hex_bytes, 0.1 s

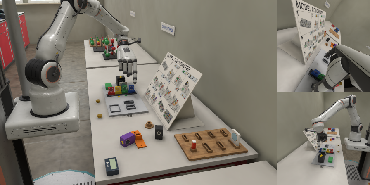R -49 476 1325, 2 100 -7, 27 -7 -96, 97, tips 22 -15 175, 23 148 177, 9 61 109, -14 57 94, -30 56 84. Base. Camera 592, 0 40 92, 100 1 0

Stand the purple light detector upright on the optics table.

800800800800800800458800800800800800800800800800800800800800800800800800800
